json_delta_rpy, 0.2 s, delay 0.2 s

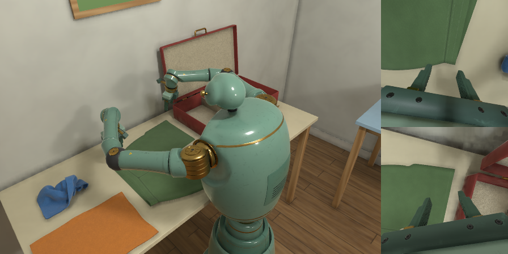R 652 -159 178, 29 -4 -96, 31 -94 14, 58. L 642 241 117, 14 -1 -99, 12 99 1, 54. Base. Camera -441 815 1037, 56 -59 -57, -74 -67 -4

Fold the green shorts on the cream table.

{"right": {"position": {"x": 11.4, "y": 1.2, "z": -9.6}, "rotation": {"roll": 1.3, "pitch": -0.9, "yaw": -5.2}, "grip": 0.47}, "left": {"grip": 0.44}}
